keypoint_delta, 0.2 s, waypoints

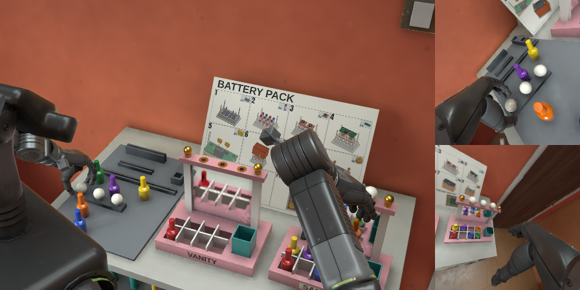R 201 696 711, 0 100 -1, 85 0 53, 96, tips 15 -12 123, 21 106 124, 4 106 125, -13 107 122, -28 104 102. L -384 988 1153, 0 100 0, -66 0 -75, 44, tips 15 -17 124, 23 -77 125, 6 -77 125, -10 -40 66, -21 -39 59. Camera 1039, 0 59 80, 100 1 0

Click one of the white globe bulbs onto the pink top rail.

R500500500500500500500500500 L500500500506499507494499494t500495500i500504500m500505500r500500500l500500499
